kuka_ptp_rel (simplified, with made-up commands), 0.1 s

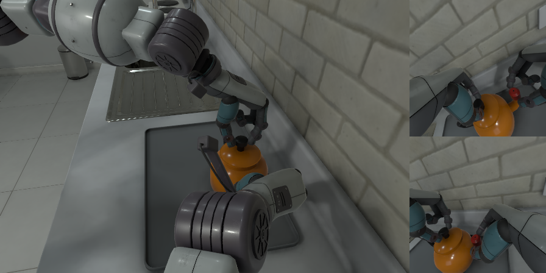R joints 124 32 -78 89 68 -48 83, 919 65 117, 6 70 -71, 100 -8 0, 19, tips 21 31 153, 23 86 154, 8 54 93. L joints -23 144 63 85 85 -59 54, 927 178 149, 3 0 -100, -100 -4 -3, 12, tips 19 -35 153, 27 -79 155, 9 -56 87. Torso joints 284. Camera 729 -252 520, 20 76 -62, 96 -26 -1

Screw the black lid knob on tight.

R: PTP_REL {A1 -0.01, A2 -0.03, A3 -0.01, A4 -0.05, A5 0.00, A6 0.00, A7 -0.02}
R: GRIP(18.5)
L: GRIP(0.0)
L: SET_thumb({thumb_x -1.7, thumb_y -1.3, thumb_z 1.1})
L: SET_index({index_x 1.8, index_y 1.6, index_z 0.9})
